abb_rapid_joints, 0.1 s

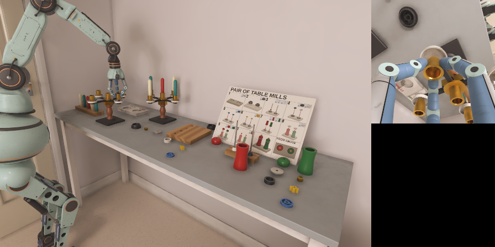R joints 27 15 109 7 47 -152, 400 -202 192, 5 0 -100, -50 86 -2, 22, tips 0 -18 145, 17 10 146, -17 10 146. Torso joints 266. Base. Camera -345 -1303 475, 73 59 -33, 63 -77 3
MoveAbsJ [27.2,14.9,108.7,6.9,46.8,-151.7], vmax, fine, tool0;
g_MoveTo 22.1;
Set_thumb [0.0,-18.3,145.3];
Set_index [16.8,9.9,145.9];
Set_middle [-16.6,9.8,146.0];
Set_torso [266.1];
Set_base [0.0,0.0,0.0];

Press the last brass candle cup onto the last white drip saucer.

MoveAbsJ [27.1,15.4,109.1,7.0,45.9,-151.7], vmax, fine, tool0;
g_MoveTo 30.0;
Set_thumb [0.0,14.8,123.2];
Set_index [-22.5,-14.6,108.9];
Set_middle [23.5,-13.4,108.8];
Set_base [0.0,0.1,0.0];
